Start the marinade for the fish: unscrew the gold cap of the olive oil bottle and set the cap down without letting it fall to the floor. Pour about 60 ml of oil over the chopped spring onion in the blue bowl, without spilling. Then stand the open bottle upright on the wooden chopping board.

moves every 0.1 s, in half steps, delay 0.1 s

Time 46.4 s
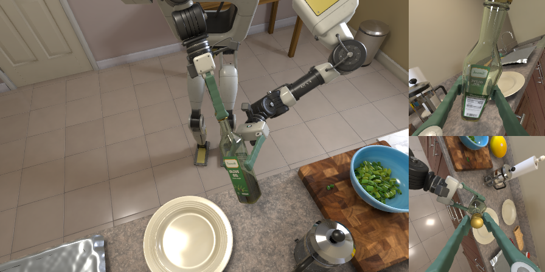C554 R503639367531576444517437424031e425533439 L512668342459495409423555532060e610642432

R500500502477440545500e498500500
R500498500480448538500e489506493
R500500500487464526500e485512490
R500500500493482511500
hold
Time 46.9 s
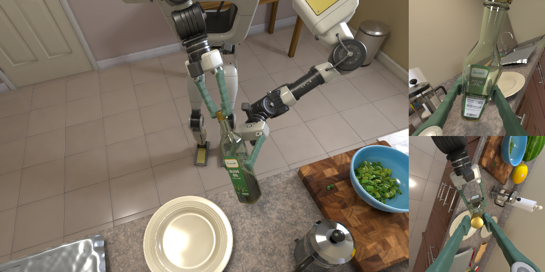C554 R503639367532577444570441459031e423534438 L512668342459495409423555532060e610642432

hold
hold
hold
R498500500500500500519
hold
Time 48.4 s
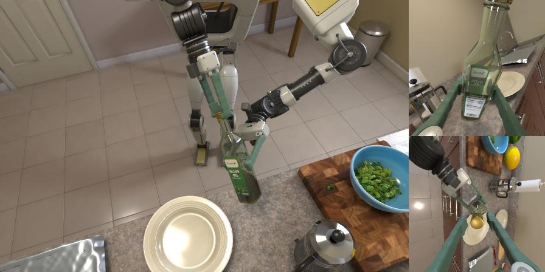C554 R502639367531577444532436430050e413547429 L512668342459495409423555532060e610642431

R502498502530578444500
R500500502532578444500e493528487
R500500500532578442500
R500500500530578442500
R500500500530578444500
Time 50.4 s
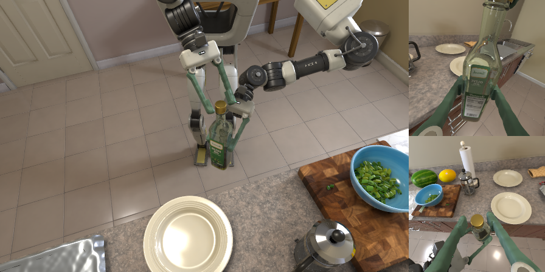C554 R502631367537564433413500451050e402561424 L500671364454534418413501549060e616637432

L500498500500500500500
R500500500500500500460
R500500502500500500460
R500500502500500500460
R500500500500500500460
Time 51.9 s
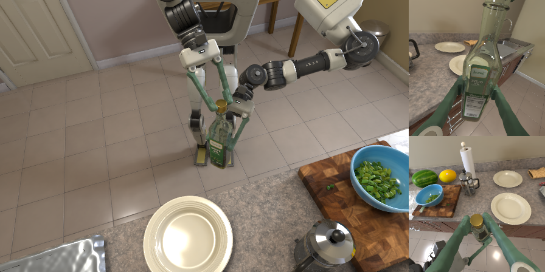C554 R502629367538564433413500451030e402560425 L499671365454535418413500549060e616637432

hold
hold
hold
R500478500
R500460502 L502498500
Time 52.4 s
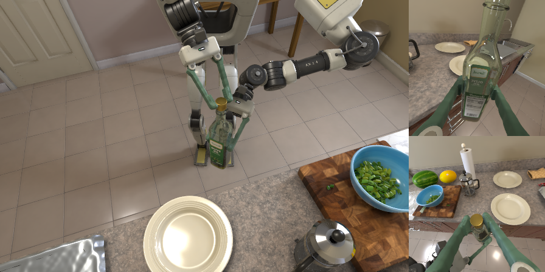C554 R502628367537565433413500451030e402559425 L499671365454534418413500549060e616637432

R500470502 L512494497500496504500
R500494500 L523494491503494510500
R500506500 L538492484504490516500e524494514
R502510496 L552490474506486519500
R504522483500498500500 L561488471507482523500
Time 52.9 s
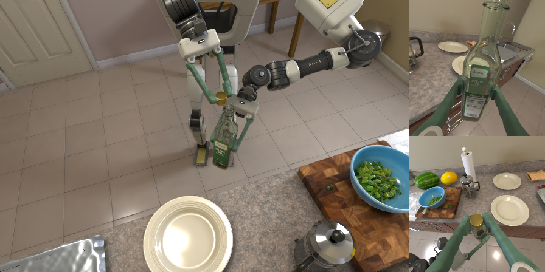C554 R502623367538564433413500451030e402556426 L504670362455533417411493545060e619636434

R511536469500494500500 L567486469507480527500
R514560458500492500500e502548480 L569486468507482529500e535490528
R515580452500492498500e504558477 L569484466507482529500e535484524
R515590450498492498500 L571486466507482527500e533488525
R515592452498492498500 L571488468505482528500e529492525
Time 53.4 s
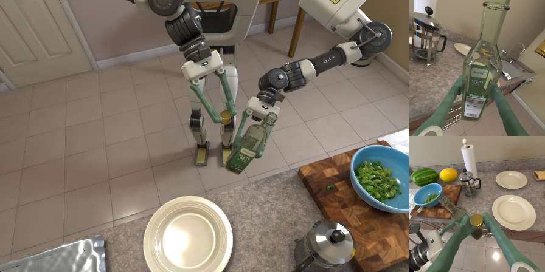C554 R506636358540565436415500447030e403566422 L522667354462528412410467528060e629634441

R517588452500490498500 L571484468505482530500e527490525
R517588452500490500500 L569484468505482530500e525490523
R515590452498492500500 L567486469503484530500e522490522
R515590452498492498500 L571486468503484530500e520490522
R517590452498492498500 L569486468503484530500e520490520
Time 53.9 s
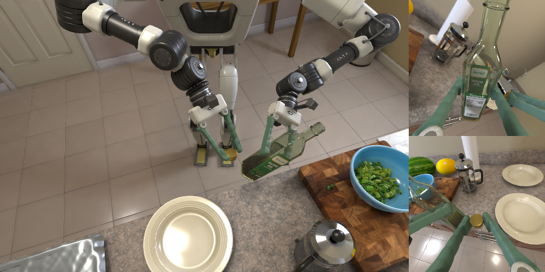C554 R510661345545565439420500440030e408585417 L542664345470523408420441512060e636631448

R515588452500492498500 L569484468503484530500e518492518
R515590454500492500500 L569486468501484532500e516492518
R515588456498492500500 L569484468501484532500e514492517
R513586468498494498500 L569486470501486530500e514492515
R506582483 L569488470501486530500e514494515
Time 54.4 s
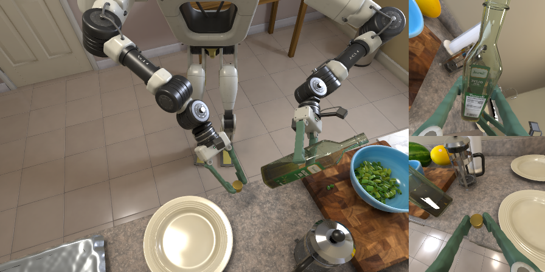C554 R514685331550565443425500434030e419603416 L561660336478517404440420500060e641629454

R501564494 L563484471499486530500e509496511
R500546500 L556486476501488526500e507496507
R498534500 L542490481500492520500e505496506
R500524502 L529492487500494514500
R500512502 L513494495
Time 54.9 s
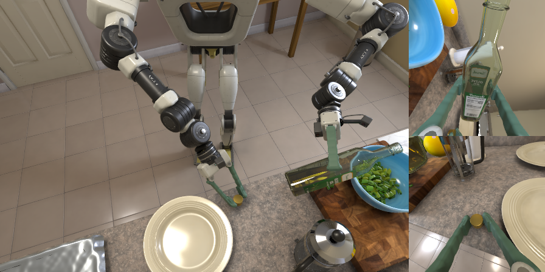C554 R515702329551564443426500433030e425616418 L577658329484513402462408494060e644628457

L504498500
R498500500
hold
R498500500500500500514 L500498502498500502500
L502502504499500510500
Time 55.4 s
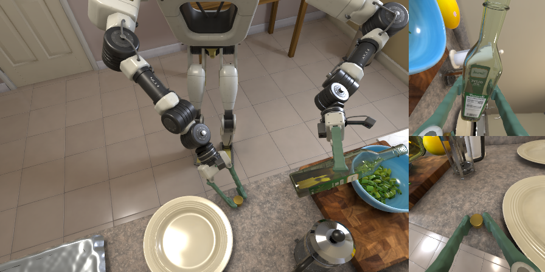C554 R515703329552564443426500433030e426617418 L579657328485512402465407494060e644627457

L504506504498500518500
R498500496 L504502502495500525500
R500496498 L498500500493500531500
R498482500 L498496500493500533500
R494462505500500500511 L500498500495500531500
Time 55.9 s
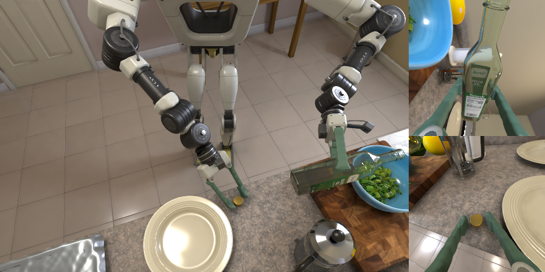C554 R515703329551564443426500433045e425617418 L580658328484506402483402497060e643631458

R485440514 L500496502495500529500
R477426525500500500531 L498496502495500525500e492512497
R462422536 L498496502496500521500
R449428546502498500527 L498496500498500516500
R445434550 L500498500497498512500
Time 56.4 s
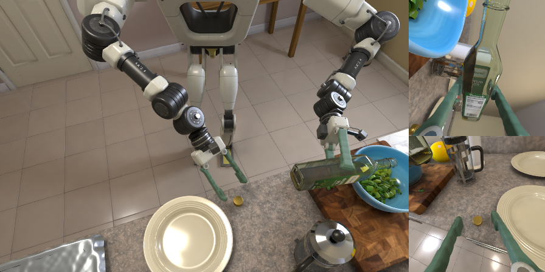C554 R510687334551564443425500433076e413604417 L580658328483497402508400502060e641635458

R449440548500500500516
R462454536 L500498502500500502500
R475468525
R487484513
hold
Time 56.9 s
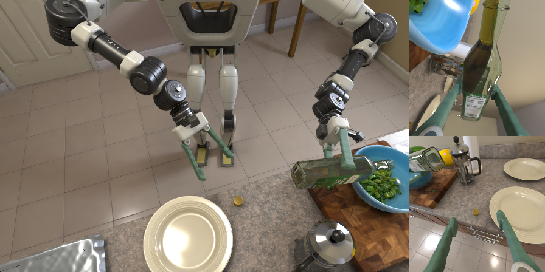C554 R498673345551564443426500433099e395593419 L580658329484495401515401503060e640637458

hold
hold
hold
hold
L500498500
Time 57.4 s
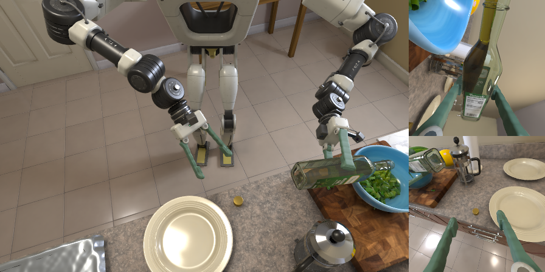C554 R497672345551564443426500433099e394592420 L580658328484495401514401502060e640637458

hold
hold
hold
L498498502500500496500
L498498500501500490500
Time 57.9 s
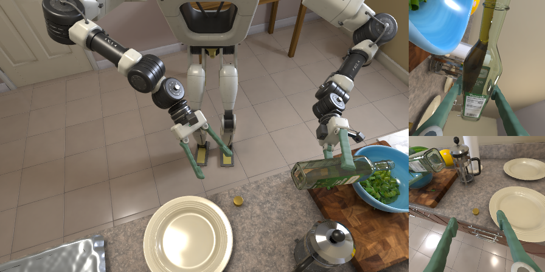C554 R497672345551564443426500433099e394592420 L580658328484495401514401502060e640637458

L500498500504500481500
L500498500505500475500
L500496502505500469500
L500496502505500467500
L500494500506500465500
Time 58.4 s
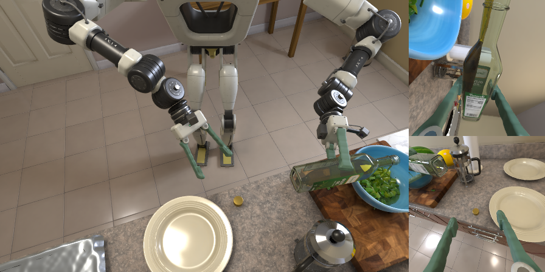C554 R497672345551564443426500433099e394592420 L580658328483502401495400499060e642633458

L500494500506500465500e510470495
L500494502506500465500
L500494502506502465500
L500496502506502465500
L502494504504502465500
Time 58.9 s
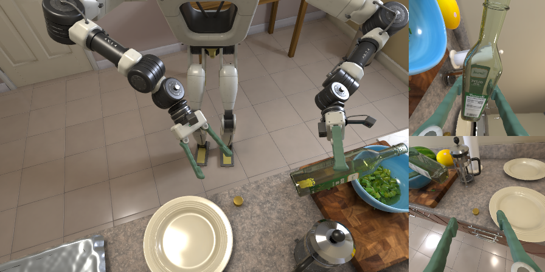C554 R497672345551564443426500433099e394592420 L580657329486513402462408493060e644627457

L501498510504504465500
L504500516502508466500
L502500522501512468500
L504500522499512468500e515478512
Re502492500 L504500520498512466500e513478509
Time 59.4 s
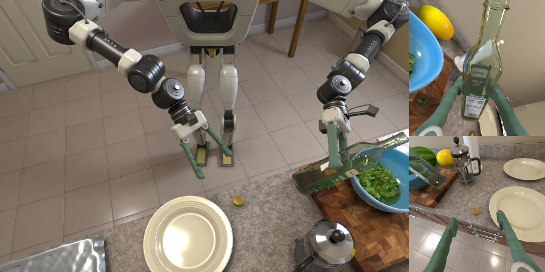C554 R497672345551564443426500433099e394592420 L580658332486521403433426494060e647622459

L504502520500512466500
L504500520501512468500
R498502502 L504502522501512468500
L502502522498514466500
L504502522498514466500
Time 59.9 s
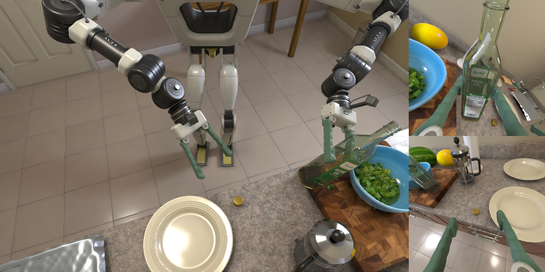C554 R497672345551564443426500433099e394591419 L582658337483527405412452503060e650617463

L504502520499514468500
L504500520499514468500
L502500520498514466500
L502502520499514468500
L504514518497512472500
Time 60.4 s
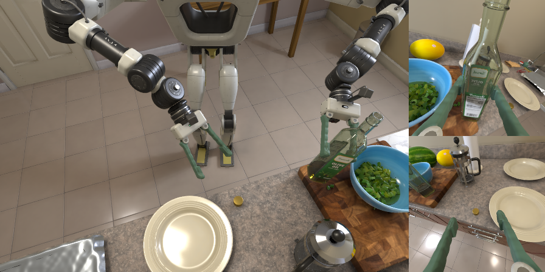C554 R497672345551564443426500433099e394591420 L582659343479532407403484516060e653613467

L503524514498510478500
L501530508499506488500
L500526502e497502494
L500518502
hold
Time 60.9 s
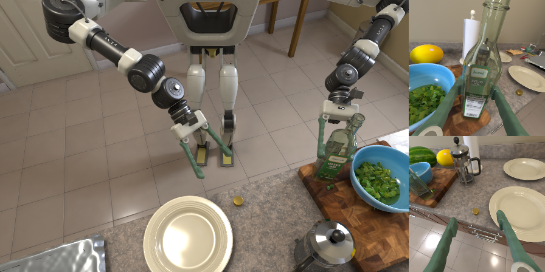C554 R497672345551564443426500433099e394591419 L583666346478534409403500523060e653613468

L500500502502500500500
hold
hold
hold
hold
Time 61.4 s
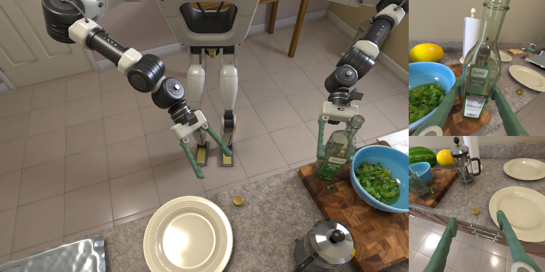C554 R497672345551564443426500433099e394591419 L583666346478535409403500523060e653613468

hold
hold
hold
hold
hold
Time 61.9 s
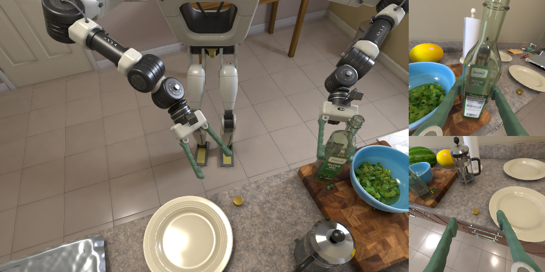C554 R497672345551564443426500433099e394591419 L583666346478535409403500523060e653613468

hold
hold
hold
hold
L498500500500500500531
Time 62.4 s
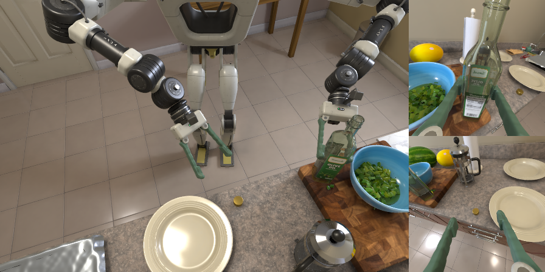C554 R497672345551564443426500433099e394591419 L583666346478535409403500523060e653613468

hold
hold
hold
hold
hold
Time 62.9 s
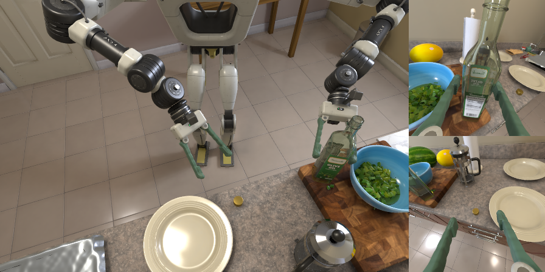C554 R497672345551564443426500433099e394591419 L583666346478535409403500523090e653613468

L503500508
L507494523
L513488543500500500508
L517482565
L519480578498500500514
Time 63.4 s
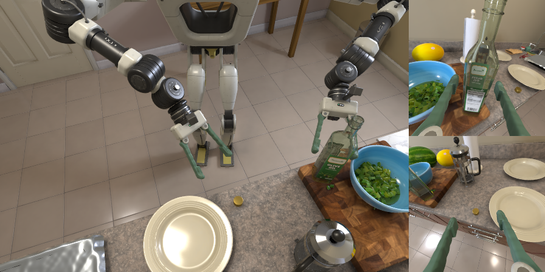C554 R497672345551564443426500433099e394591419 L584665351478535409403500523092e655611472

L521482584
L518482574500502500503
L512486555
L507492531500500500500
L503498512
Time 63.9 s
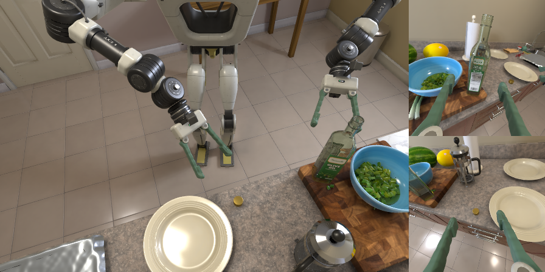C554 R497672345551564443426500433099e394591420 L589660371478534409403500524109e660603488

L502500502
hold
hold
hold
hold
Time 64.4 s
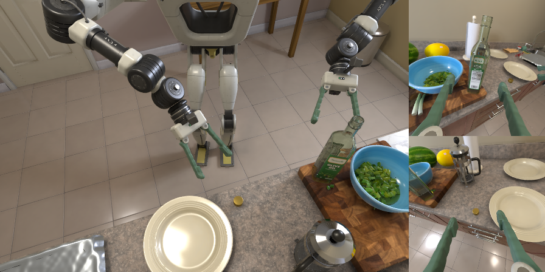C554 R497672345551564443426500433099e394591419 L590660373478534409403500523109e661602490

hold
hold
hold
hold
hold
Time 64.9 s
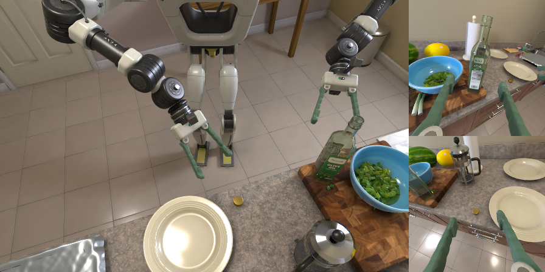C554 R497672345551564443426500433099e394591419 L590660372478534409403500523109e661602490

hold
hold
hold
hold
hold
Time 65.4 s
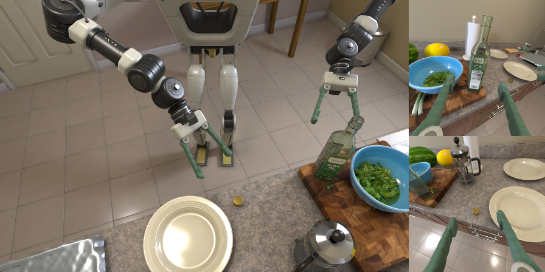C554 R497672345551564443426500433099e394591419 L590660372478534409403500523109e661602490

hold
hold
hold
hold
hold
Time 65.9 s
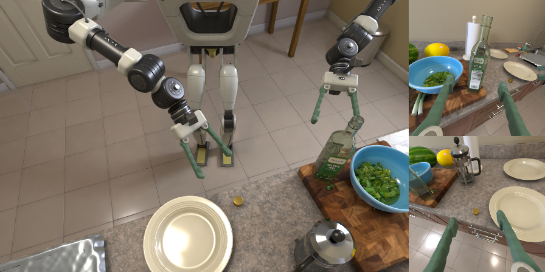C554 R497672345551564443426500433099e394591419 L590660372478534409403500523109e661602490

done
